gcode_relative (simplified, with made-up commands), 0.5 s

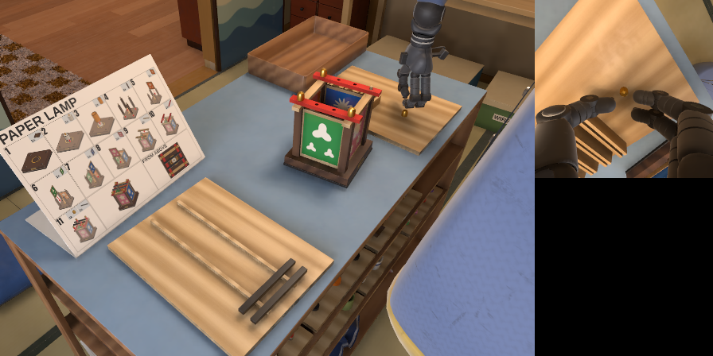R 706 -597 67, -1 1 -100, -88 48 2, 23, tips 0 -24 159, 15 22 160, -15 22 160. Base. Camera 29 404 797, 60 -43 -68, -58 -81 0

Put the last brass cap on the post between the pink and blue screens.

G91 G1 X-0.1 Y-0.4 Z-10.4 A0.0 B0.1 C0.4 S23.2
